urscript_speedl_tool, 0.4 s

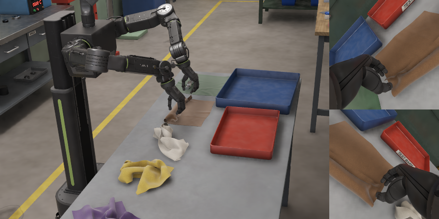R -1 875 1855, -25 96 8, 92 26 -30, 25, tips 12 20 104, 18 58 105, 4 58 105, -11 59 102, -23 60 92. L 69 876 2073, -25 96 8, -92 -26 30, 25, tips 13 -20 104, 17 -58 105, 4 -58 105, -11 -59 102, -23 -61 92. Base. Camera 1757, -2 43 90, 100 5 0

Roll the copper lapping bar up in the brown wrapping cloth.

speedl(in_tool([0.000, 0.000, 0.000, -0.01, 0.00, 0.00]), a=5) # right
rq_move(176) # right
set_thumb([0.000, 0.000, 0.000]) # right
set_index([0.000, 0.000, 0.000]) # right
set_middle([0.000, 0.000, 0.000]) # right
set_ring([0.000, 0.000, 0.000]) # right
set_little([0.000, 0.000, 0.000]) # right
speedl(in_tool([0.000, 0.001, -0.001, 0.02, 0.00, 0.00]), a=5) # left
rq_move(174) # left
set_thumb([0.000, 0.000, 0.000]) # left
set_index([0.000, 0.000, 0.000]) # left
set_middle([0.000, 0.000, 0.000]) # left
set_ring([0.000, 0.000, 0.000]) # left
set_little([0.000, 0.000, 0.000]) # left
set_base([0.000, 0.000, 0.000])
